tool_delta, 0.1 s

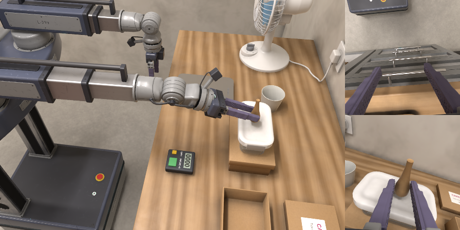R 226 624 575, 94 33 -4, 1 -16 -99, 28. L -75 783 924, 0 100 0, 14 0 99, 80. Camera 1690, 0 74 67, 100 0 0

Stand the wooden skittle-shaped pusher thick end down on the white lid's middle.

R496497507501497506497 L500500500
